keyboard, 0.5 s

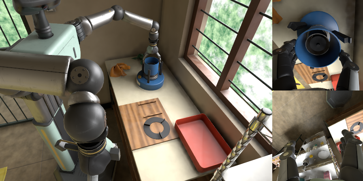R -92 504 210, 0 100 0, 12 0 99, 126, tips 0 -75 145, 23 74 147, 0 74 147, -23 74 147. L 137 861 1296, 0 100 -1, 100 0 -10, 118, tips 0 68 145, 23 -64 147, 0 -67 147, -23 -63 147. Base. Camera 1089, 0 68 73, 100 -1 0

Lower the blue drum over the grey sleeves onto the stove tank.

L> f16 x15
